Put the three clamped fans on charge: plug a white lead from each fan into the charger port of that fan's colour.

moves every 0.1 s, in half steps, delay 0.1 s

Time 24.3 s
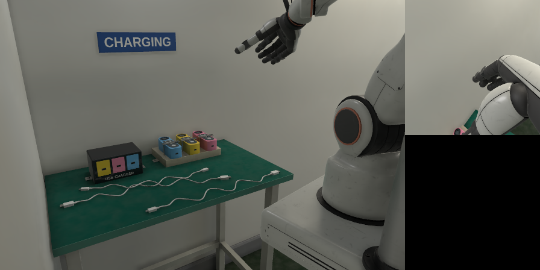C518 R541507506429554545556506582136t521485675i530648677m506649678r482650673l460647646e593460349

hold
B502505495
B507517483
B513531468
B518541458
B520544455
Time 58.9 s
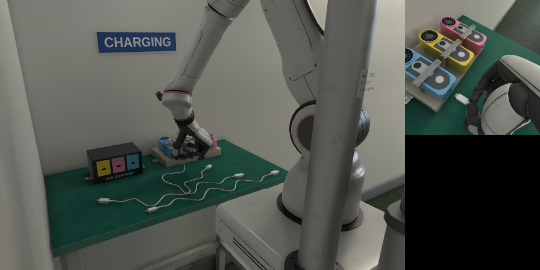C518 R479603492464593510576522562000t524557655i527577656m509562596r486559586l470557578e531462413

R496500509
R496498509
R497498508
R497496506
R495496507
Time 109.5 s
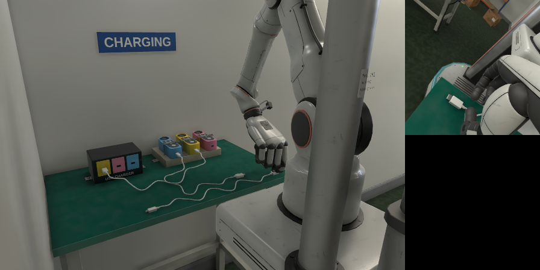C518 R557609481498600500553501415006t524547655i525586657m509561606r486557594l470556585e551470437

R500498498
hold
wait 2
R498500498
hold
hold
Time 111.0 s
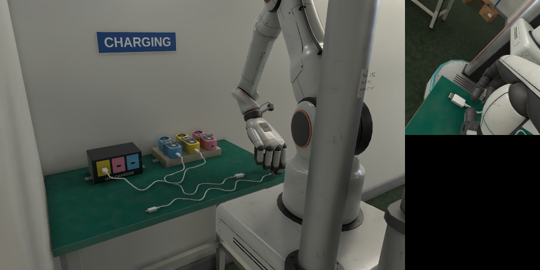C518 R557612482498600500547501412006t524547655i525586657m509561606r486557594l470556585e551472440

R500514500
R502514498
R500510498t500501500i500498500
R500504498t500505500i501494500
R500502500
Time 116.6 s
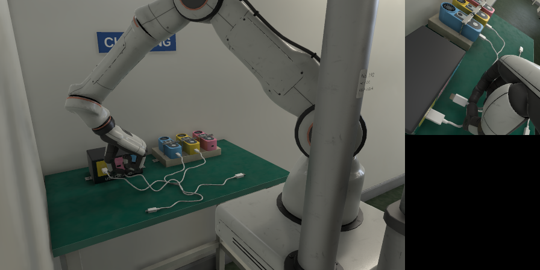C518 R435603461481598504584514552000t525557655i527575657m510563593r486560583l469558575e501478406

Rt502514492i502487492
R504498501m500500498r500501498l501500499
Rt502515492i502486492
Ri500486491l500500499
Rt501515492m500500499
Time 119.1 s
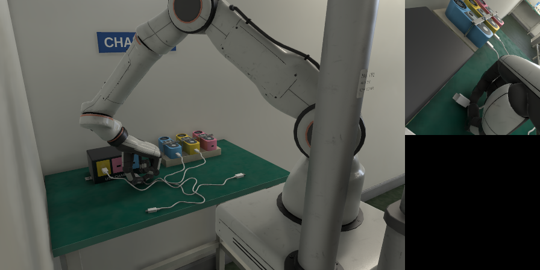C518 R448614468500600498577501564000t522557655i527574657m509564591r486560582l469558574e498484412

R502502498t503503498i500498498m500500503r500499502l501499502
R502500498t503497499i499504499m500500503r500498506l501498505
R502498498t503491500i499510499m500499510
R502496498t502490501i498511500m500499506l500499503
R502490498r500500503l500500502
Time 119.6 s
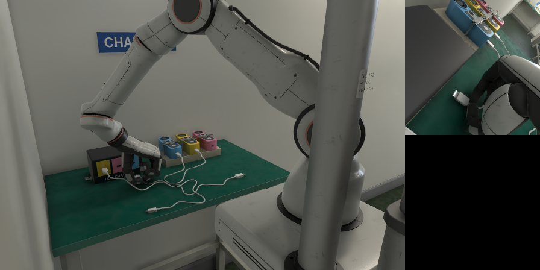C518 R448614468500600498577501564000t524552654i526581656m509562599r486558587l470556579e498484412

R502484500t500497500i499503500m500500503r500500503l500500502
R502478500m500499505r500500503l501500502
R502474498m500500503r500500503l501500502
R502480498i500499500m500501503r500500503l501500503
hold
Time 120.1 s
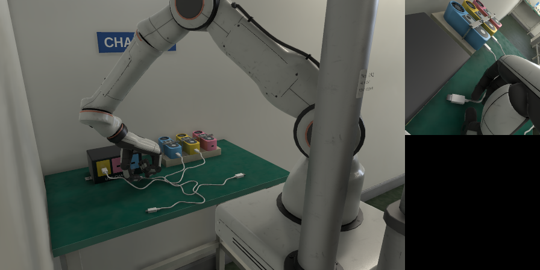C518 R448610468500600498577501564006t524547655i525587656m509561604r486558592l470556582e500481411

R502498500r500499502
Rr500499501
hold
R502494500504494503500
R504486503507486505500
R505480505509478508500
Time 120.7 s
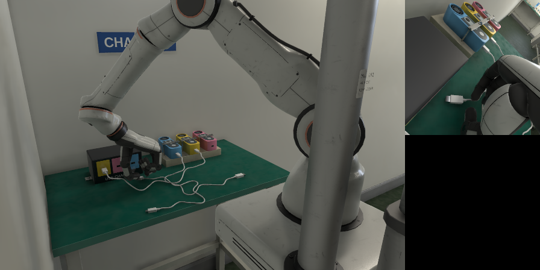C518 R448609468499600499575501567006t524547655i525586657m509562606r486557594l470556584e502479409

R507480507508472510500
R507484507503468505500
R504488509498470498500
R503496509497474493500
R501506506495478493500
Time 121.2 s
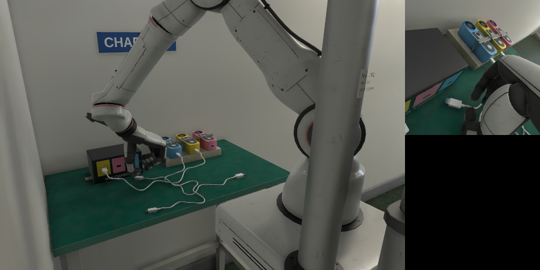C518 R448605471496600501554501584006t524547655i525586657m509562606r486557594l470556584e508473407

R501514504495484493500
R503518505497490495500
R504514503
R502504500
R502498498500500500500
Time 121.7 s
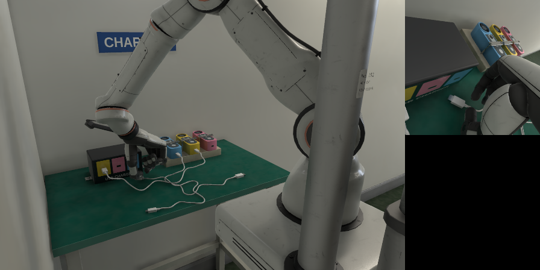C518 R449609472501600498545501589006t524547655i525586657m509562606r486557594l470556584e507474409

hold
hold
R500506498502502500500
R498512498
R500514498
R502512500
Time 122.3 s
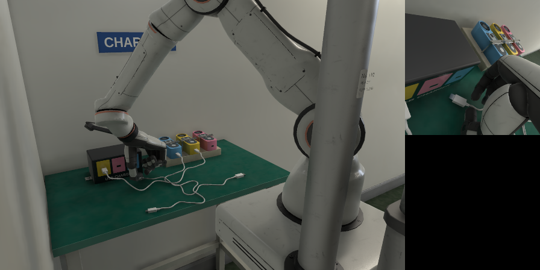C518 R448611471501600499546501589006t524547655i525586657m509562606r486557594l470556584e505476409

R502510500
R502506498t500503500i500497500
R502504498t500505500i500495500
Ri501495500
Rt500504500i501495500
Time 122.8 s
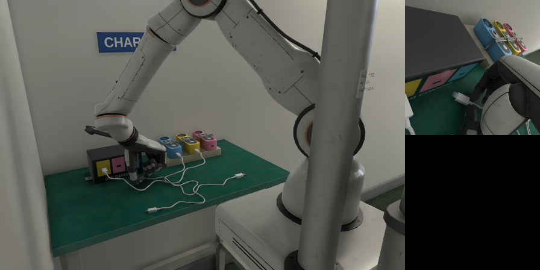C518 R448613471501600499546501589001t524550655i525583657m509562606r486557594l470556584e504477409

Rt500503500i501495500
Rt500503500i500495500
Rt500503500i500495500
Rt500504500i500495500
Rt500499500i501494499
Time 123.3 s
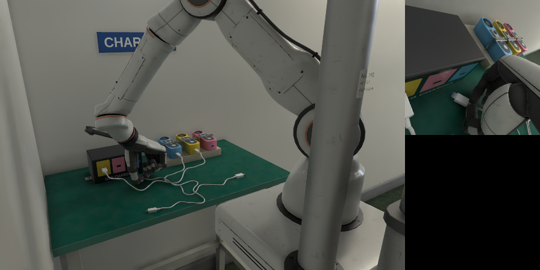C518 R448613471501600499546501589000t524555655i526577658m509562606r486557594l470556584e504477409

Rt501502499i501497498
Rt501505498i501495497m500500497r500500497l500500498
Rm500500496r500500496l500500497
Rt500505498m500500496
Rm500500497r500501497l501500498
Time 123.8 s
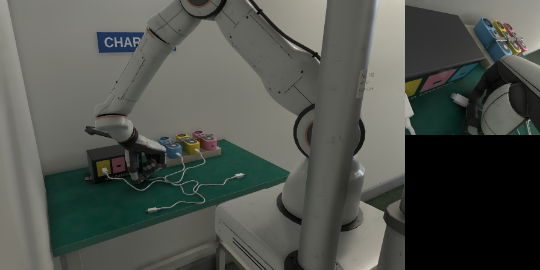C518 R448613471501600499546501589000t525555655i526575657m509562602r486557591l470556582e504477409

hold
R502496498
R502480498
R501462496501504504500
R497442491502510511500
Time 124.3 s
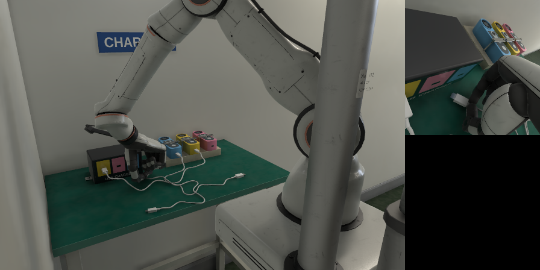C518 R448610471500600499547501588000t524555655i526575657m509562600r486558589l470556580e506475408

R495436483505518515500
R492444478507522519500m499500499
R491460474508524522500
R489472474507528519500
R485478471505530517500
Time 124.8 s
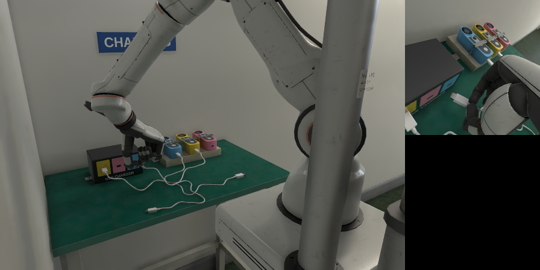C518 R445597465482598507564506577000t524555655i526575657m509562600r486558589l470556580e513468402

R481486468500532510500
R481492468493532505500
R480504476487530502500
R479514484486528499500
R480528498488522500500
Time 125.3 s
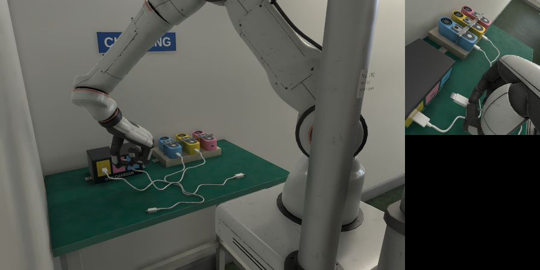C518 R439596458480598508583513555000t524555655i526575657m509562600r486558589l470556580e507472402

R480534511492514501500
R487530516494506501500
R492520513
R499510508
hold
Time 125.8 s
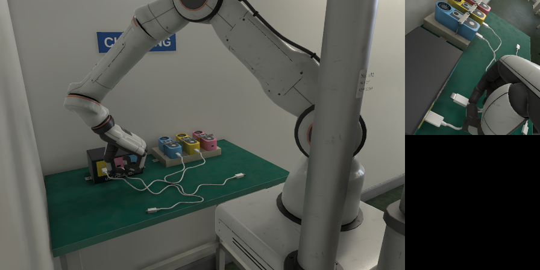C518 R435603461481598504586515548000t524555655i526575657m509562600r486558589l470556580e501479407

R502498500
hold
hold
hold
R499496504505500497500
R496496509509502494500
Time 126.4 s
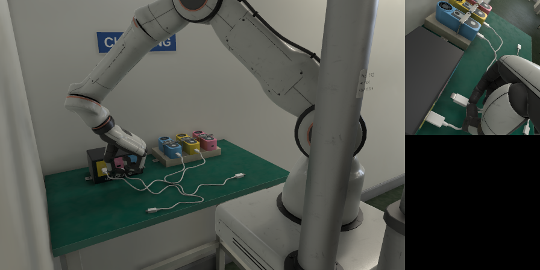C518 R434603462481598506586514549000t524555655i526575657m509562600r486558589l470556580e501479406

R494498509510502492500
R494498509510500492500
R494498511507500493500
R496498511
R498500510500500500500
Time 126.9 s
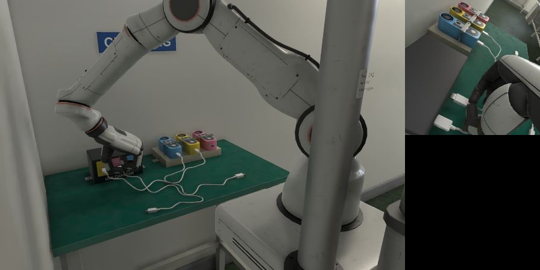C518 R433603465488598512587505549000t524555655i526575657m509562600r486558589l470556580e496484407

R497498508
R497496508
R496496509
R494496511
R492496513
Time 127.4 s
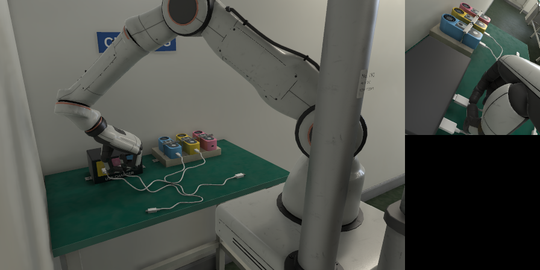C518 R432603466488599512587505548000t523556655i526575657m509562600r486558589l470556580e496485408

R494496513
hold
hold
hold
R492496511
R491496515
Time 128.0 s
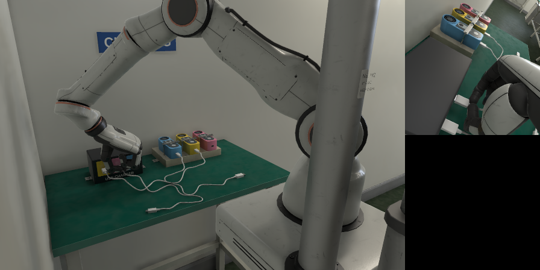C518 R432603467488598512587505548000t523556655i526576658m509562600r486558589l470556580e496486408

R491496517
R489496518
hold
hold
R491496517
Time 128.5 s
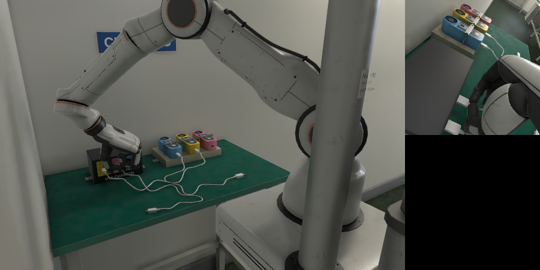C518 R431603468488599512588505548000t523556654i526576658m509562600r486558589l470556580e495486408

hold
R494498513
R497498508i501494497
R497496506t502500499i501498498m500499501r500500501
R499496504t501494500i499506499m500500503r500500503l500500503
R499496504t501490501i499511499m500500503
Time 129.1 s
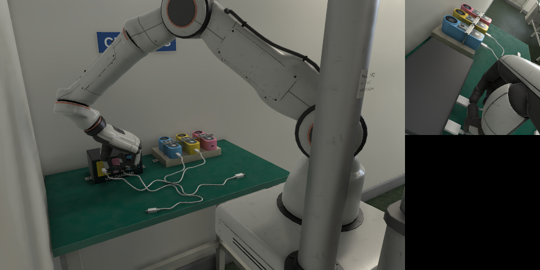C518 R431603468487598512587505548000t524555654i526577657m509562601r486558590l470556581e495486408

Rt501490502i499512500m500500503r499500503
Rt502492501i499508500m500500503r500499502l500499502
Rt500497500i499502500
Rt500500499r500500501
Ri500499500m500500501
hold
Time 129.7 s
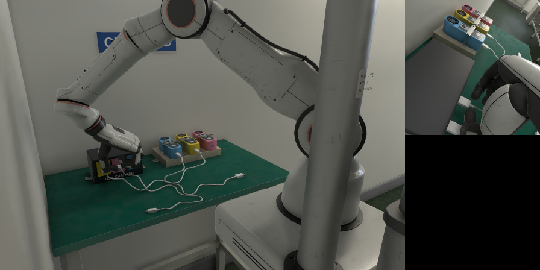C518 R431603468487598512587505549008t524545654i525588657m509562605r486557594l470555585e495486408

hold
R513472484504494503500
R524450470507488505500
R531450461511480508500
R535470462515474509500t500502500i500497500
R537486464516470511500t500501499i500498499m500500499
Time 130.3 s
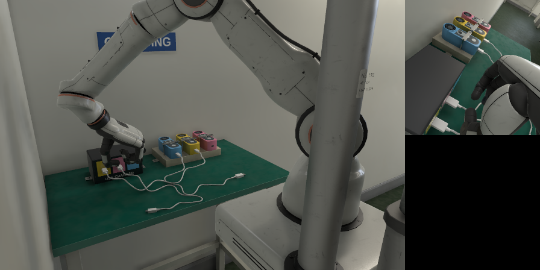C518 R435595462481597516581506559008t524546654i525588657m509562605r486557594l470555585e506472401

R537492466514468511500t500504499i500496498m500500497r500500497l501501497
R537496464513468508500t500499500i500499500m500500501r499500500l501500500
R537496464513468506500t500501500i500498500m499500500r500500499l500500499
R537496462512466502500t500500501i500501501m500500502r500500502l500500502
R539496462510466500500t500502500i500498500m500501500r500500501l500501500
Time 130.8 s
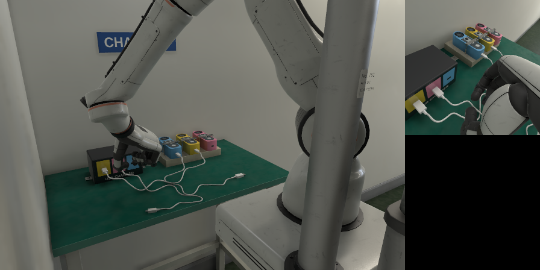C518 R444593453467592521558502581004t525547654i525585656m509561604r486557593l470555584e521461392

R540498460511466498500t500500501i500500501m500500501l501500501
R540500460511466494500
R537500462510468492500i500501500
R537502464506468489500
R535504466502466488500
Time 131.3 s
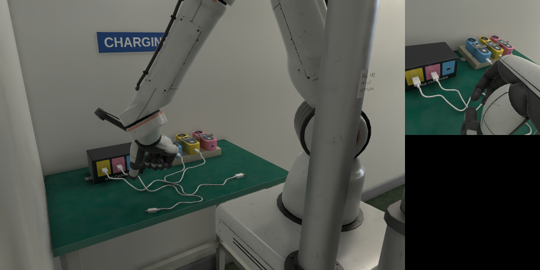C518 R454593442465592519529491595004t525548655i525586657m509561605r486557594l470555585e533456387

R532506469499468486500
R529506473495470483500
R525506476494470479500
R522508478494472477500
R520510479492474476500
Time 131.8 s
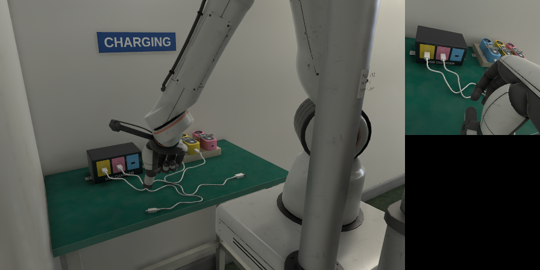C518 R462595434476597508498491600004t525548655i525586657m509561605r486557594l470555585e542453386

R520516479492476476500
R520522479492476474500
R518534481494478477500
R513540484495482481500
R510540490498490487500
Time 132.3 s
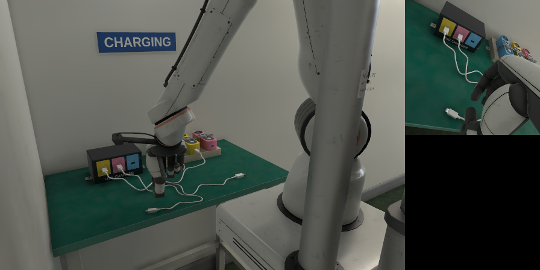C518 R468603428498600500475500597004t525548655i525586657m509561605r486557594l470555585e539454387

R505534495499496496500
R502520498498498500500
hold
hold
hold
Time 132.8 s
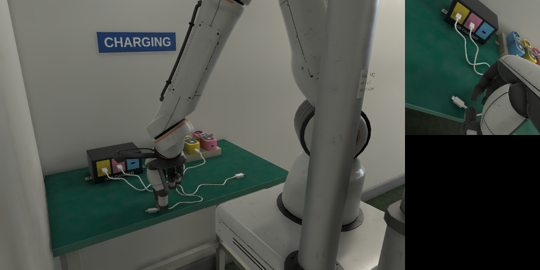C518 R469609426502600499471502596004t525548655i525586657m509561605r486557594l470555585e534455388

hold
R502500502
hold
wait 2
R502508498502512500500
R501516494502522500500
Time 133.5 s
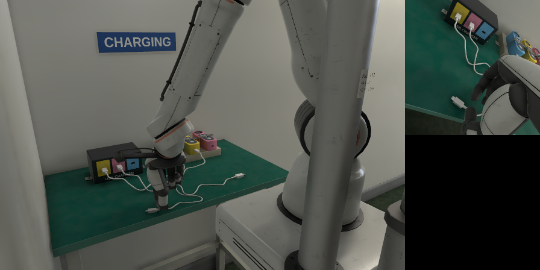C518 R469609427502600499472502596004t525548655i525586657m509561605r486557594l470555585e533456388

R501516494502522500500
R503512496502514500500
R502514498500506500500
R502516500
R502514500
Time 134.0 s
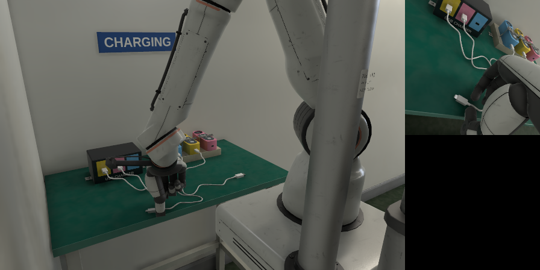C518 R469614426502600500486501599004t525548655i525586657m509561605r486557594l470555585e526459388

R502508500t500503500i500497500
R500504500500500500500t500505500i500496501
R500504498t500505500i500496501
R502504498t500504500i500496501
Rt500503500i500496501
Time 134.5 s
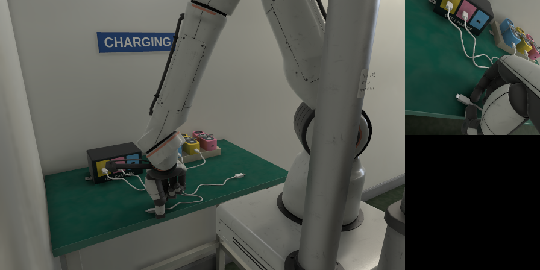C518 R468615426501600500486500599000t525553655i526582656m509561605r486557594l470555585e525459388

Rt500503500i500496501
Rt500504500i501496501
Rt500504500i501496501
Rt500504500i500496501
Rt500500499i499500500
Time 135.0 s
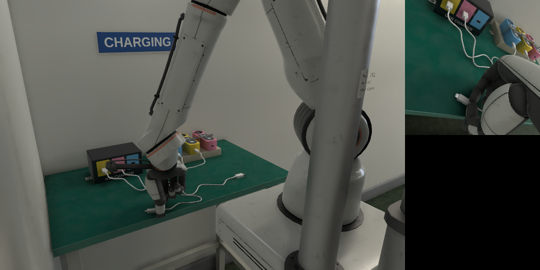C518 R468615426501600500486500599000t524557655i527577656m509561605r486557594l470555585e525459388

R502506498t500504497i500496498m500501499r500500498l500500499
Rm500501497r500501497l500501497
Rm500500496r500501496
Rl501501497
hold
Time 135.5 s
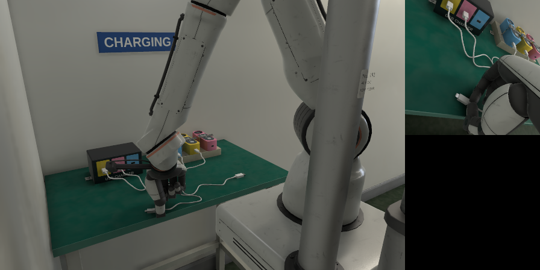C518 R468615426501600500486500599000t524557654i526577655m509562601r486558590l470556582e524459388

R504500499
R506482501
R509460508500504500500
R518440524501512504500m500500499r500500499
R529432540501518508500l500500499
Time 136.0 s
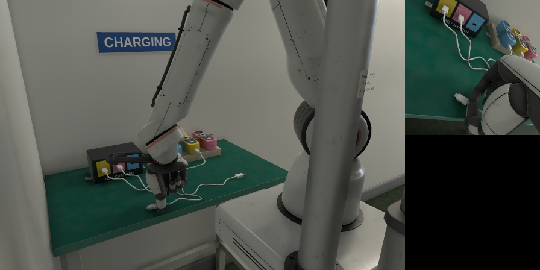C518 R470607428500600500490500600000t524557654i526576656m509561601r486558589l470557581e533456387

R542438559502524511500t501505498m500501498r500500498
R548448570502530511500i501496498r500501498l500500499
R553460575502534511500t501506498i501495498m500500498l501500499
R553468577504536511500t501506497m500500498r500501498l501500498
R555478579504536509500t501507497i501494497m500500498
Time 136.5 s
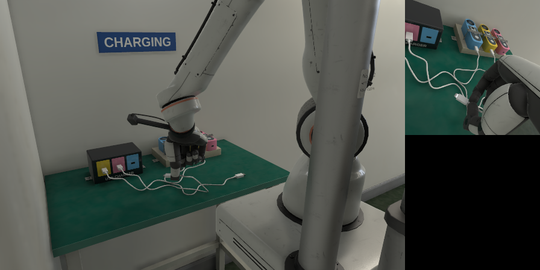C518 R482594446489599502518500598000t524558654i527576656m509562598r486558587l470557579e550452388

R556484581503536507500i501493496m500500498r500500498
R556490583503536505500t501508496m500500498l500501499
R558494584501538504500t501509496i501492496r499501498l500501499
R556500583501538504500t502509495m500500498l500501499
R558502584499538504500t502510495i502491495l500500499
